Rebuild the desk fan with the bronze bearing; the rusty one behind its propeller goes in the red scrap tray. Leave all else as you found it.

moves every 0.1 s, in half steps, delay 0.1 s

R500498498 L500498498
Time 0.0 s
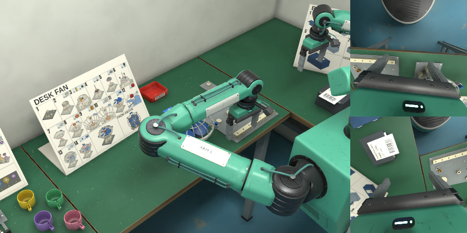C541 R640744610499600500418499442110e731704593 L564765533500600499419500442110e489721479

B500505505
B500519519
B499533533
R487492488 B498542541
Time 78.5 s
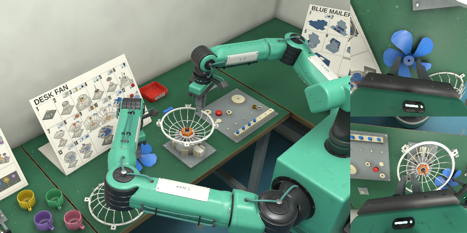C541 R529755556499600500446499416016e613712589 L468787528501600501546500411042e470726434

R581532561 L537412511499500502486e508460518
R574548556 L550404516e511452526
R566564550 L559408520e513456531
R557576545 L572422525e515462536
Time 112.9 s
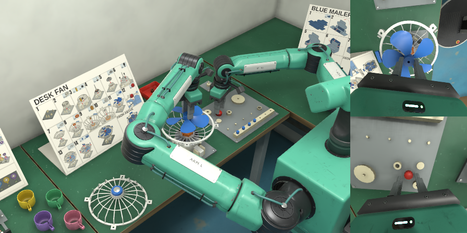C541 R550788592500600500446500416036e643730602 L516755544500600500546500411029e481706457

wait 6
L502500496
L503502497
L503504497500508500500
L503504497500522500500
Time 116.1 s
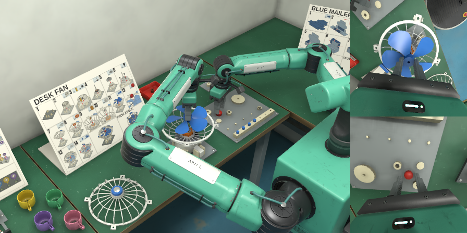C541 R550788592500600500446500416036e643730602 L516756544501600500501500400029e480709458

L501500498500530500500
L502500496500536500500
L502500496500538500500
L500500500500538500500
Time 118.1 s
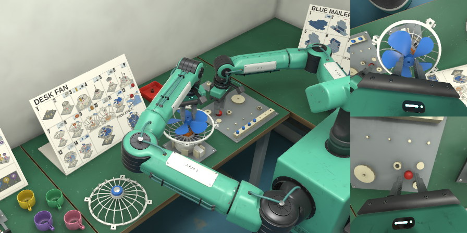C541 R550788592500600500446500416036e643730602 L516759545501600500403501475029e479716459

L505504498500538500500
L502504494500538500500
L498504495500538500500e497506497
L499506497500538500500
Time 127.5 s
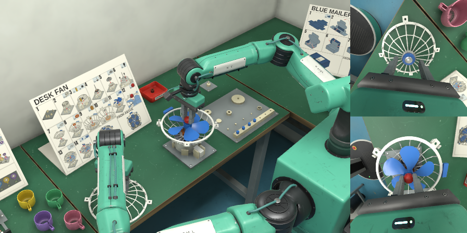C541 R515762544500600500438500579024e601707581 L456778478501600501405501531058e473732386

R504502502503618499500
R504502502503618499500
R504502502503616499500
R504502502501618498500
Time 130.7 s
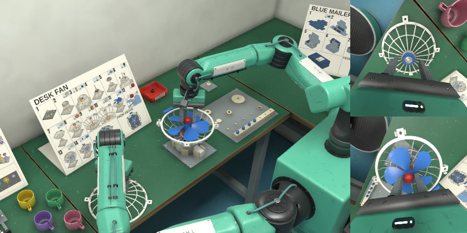C541 R516762545500600501400500494034e601711582 L456778478501600501405501531058e473732386

R502498501500382500500
R504500500500384500500
R504500500500384500500
R503498499500382500500e494508498
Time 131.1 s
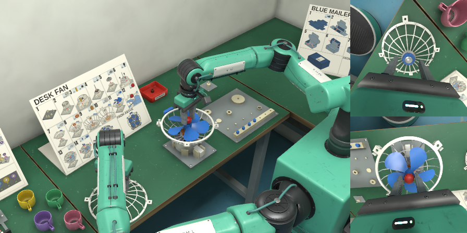C541 R516762545500600500442500418034e601715583 L456778478501600501405501531058e473732386

R503498499500390500500
R503498499500432500500
hold
hold
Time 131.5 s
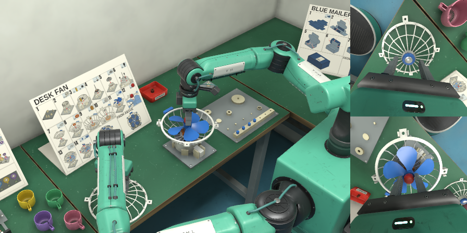C541 R515762545500600500502500400034e600716583 L456778478501600501405501531058e473732386

hold
R502498501500550500466
R502498501500600500500
R503498499500614500500
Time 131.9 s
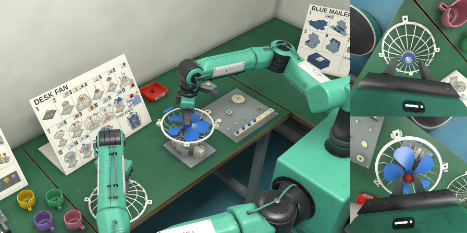C541 R515762545500600500476500403025e600716583 L456778478501600501405501531058e473732386

R503498499500616500500
R504498500500618500500e498480495
R504498502502616501500
R504498502502618501500
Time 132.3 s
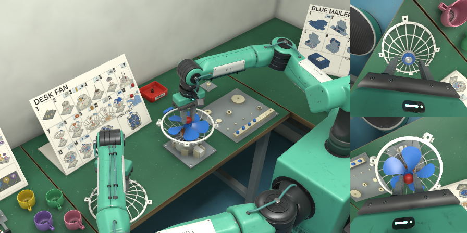C541 R515762545500600500410500457025e601713582 L456778478501600501405501531058e473732386

R504498502500618500500
R504498502500618500500
R504498502503616499500
R504498502503616499500
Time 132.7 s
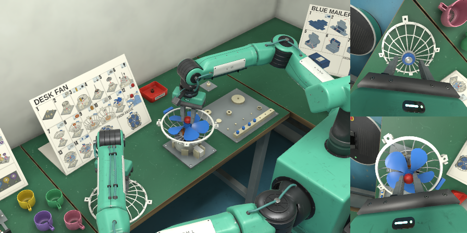C541 R515762545500600499410500544025e601710582 L456778478501600501405501531058e473732386

R503498499503616499500e497478490
R504498502502618501500
R504498502502618501500
R504498502500616500500
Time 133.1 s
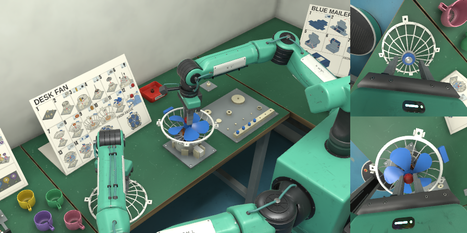C541 R515762545500600500479500598025e602705581 L456778478501600501405501531058e473732386

R504498500501616498500
R504498500503618499500e495472485
R504498500503618499500
R504498502501616498500
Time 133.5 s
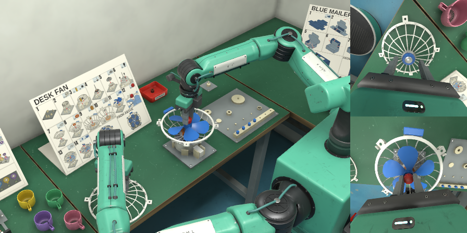C541 R515762545499600500563501578025e602701579 L456778478501600501405501531058e473732386

R504498502501616498500
R504498500501616498500
R504498500502618496500e493470480
R504498500502618496500
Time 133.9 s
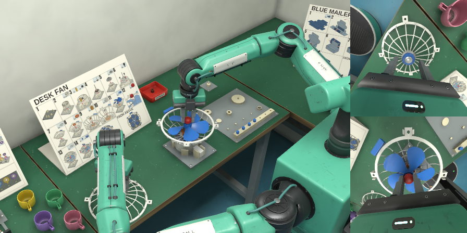C541 R515762545499600500600501500025e603695577 L456778478501600501405501531058e473732386

R504498500501608498500
R504498500501566498500
R504498500501516498510
R504498500501454498509
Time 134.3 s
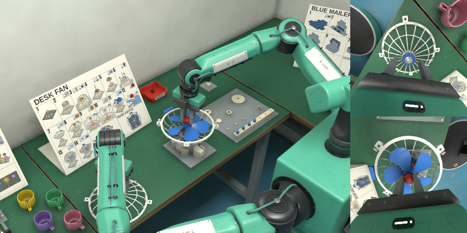C541 R515762545499600500581501441025e603689574 L456778478501600501405501531058e473732386

R504498500500406500500
R502498501498386499500
R502498501500384500500
R503498499500384500500
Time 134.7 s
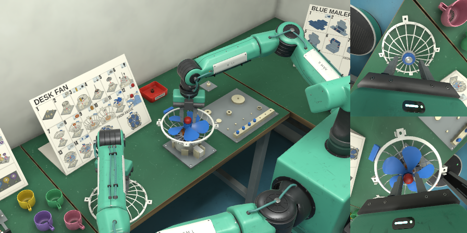C541 R515762545500600500600500507034e602694576 L456778478501600501405501531058e473732386

R503498499500382500500e494526509
R502500501500382500500
R502498501500384500500
R504498500500384500500
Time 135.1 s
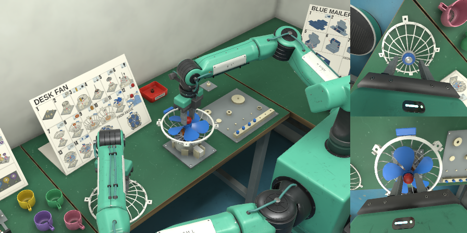C541 R515762545500600501557499582034e602700579 L456778478501600501405501531058e473732386

R504498500499384502500
R504500500498382499500
R502498501500384500500e495520502
R503498499500384500500
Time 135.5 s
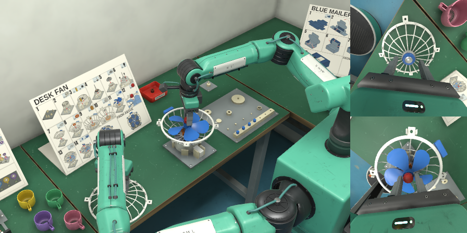C541 R516762545500600500471500596034e602705581 L456778478501600501405501531058e473732386

R503498499500382500500
R502498501500384500500
R502498501498384499500
R502498501498384499500
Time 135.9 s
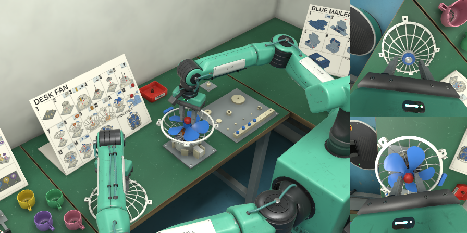C541 R515762545500600501407500538034e601709581 L456778478501600501405501531058e473732386

R504500500500382500500e496512500
R503498499499382502500
R503496499500382500500
R504498502500384500500
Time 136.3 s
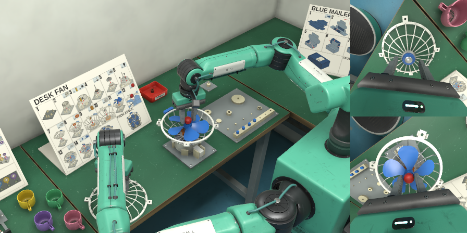C541 R515762545500600500413500451034e601713582 L456778478501600501405501531058e473732386

R502500501500384500500
R503498499500384500500
R503498499500392500500
R503498499500432500500
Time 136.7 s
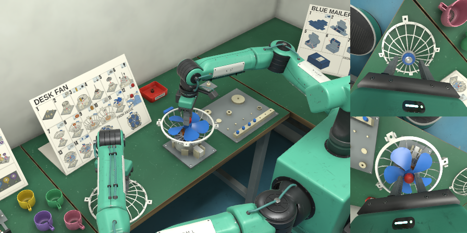C541 R515762545500600500483500402034e600716583 L456778478501600501405501531058e473732386

hold
hold
hold
R504498502500550500466
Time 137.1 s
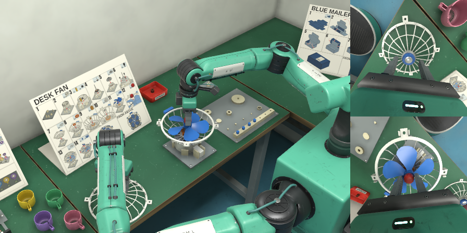C541 R515762545500600500502500400034e600717583 L456778478501600501405501531058e473732386

R504498502500600500500e501488498
R502498501500616500500
R503498499500616500500
R504498500502616501500
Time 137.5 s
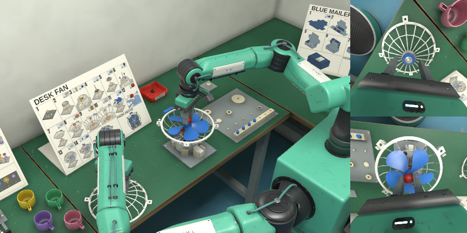C541 R515762545500600500437500423024e600715582 L456778478501600501405501531058e473732386

R504498500502616501500e500484496
R504498502500618500500
R504498502500618500500
R504498502502618501500
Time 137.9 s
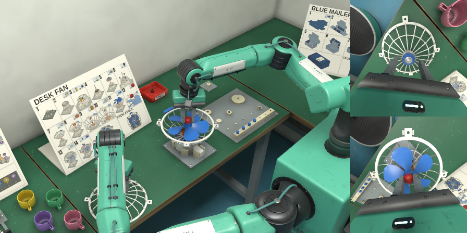C541 R515762545500600500400500501024e601712582 L456778478501600501405501531058e473732386

R504498502503616499500e497480492
R503500499501616498500
R503498499500618500500
R504498500500618500500
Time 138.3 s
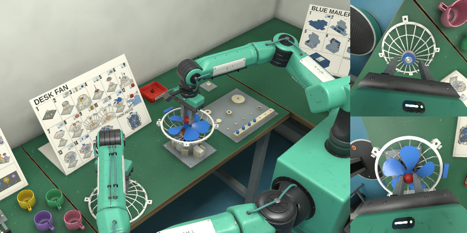C541 R515762545500600500438500579024e601708581 L456778478501600501405501531058e473732386

R504498502500616500500
R504498502500616500500e497476490
R504500500503618499500
R503500499503618499500
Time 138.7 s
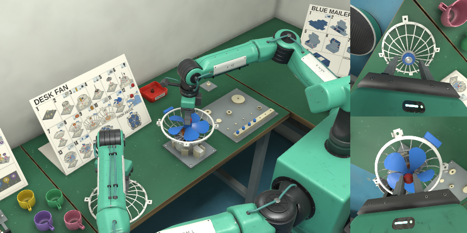C541 R515762545499600499523501597024e602704580 L456778478501600501405501531058e473732386

R504500502501616498500
R504500502501616498500
R504500502503618499500
R504500500503618499500e496470483
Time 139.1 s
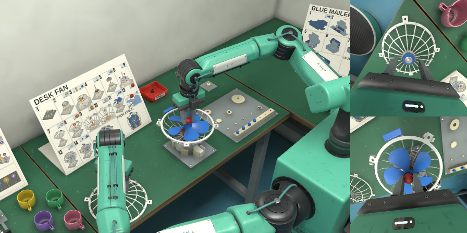C541 R515762545499600500590501543024e602699578 L456778478501600501405501531058e473732386

R504500500501616498500
R504500500501616498500
R504500500501610498500
R504500500501566498500
